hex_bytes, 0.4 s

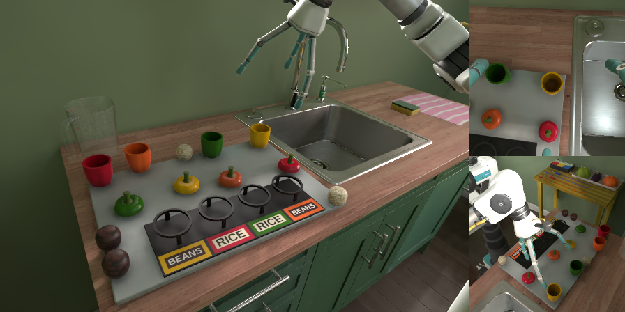R 120 210 718, -26 92 30, 96 23 14, 175, tips 0 -96 200, 83 48 200, -83 48 200. Camera 444, 3 53 85, 100 -6 0

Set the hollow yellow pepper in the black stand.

82080980F7C7804839000800800800800800800800800800
